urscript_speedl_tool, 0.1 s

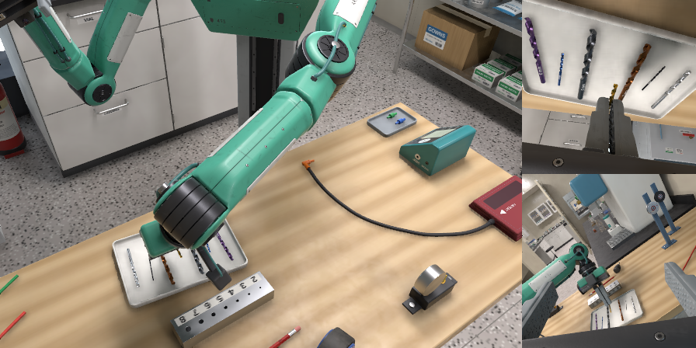R -412 367 744, 39 7 -92, -86 39 -33, 110. L -134 624 494, -25 85 46, -87 0 -49, 2. Camera 684, 1 69 73, 100 -2 0

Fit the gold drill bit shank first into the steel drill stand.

speedl(in_tool([0.000, 0.000, 0.000, 0.00, 0.00, 0.00]), a=5) # right
rq_move(0) # right
speedl(in_tool([0.000, 0.000, 0.000, 0.00, 0.00, 0.00]), a=5) # left
rq_move(255) # left
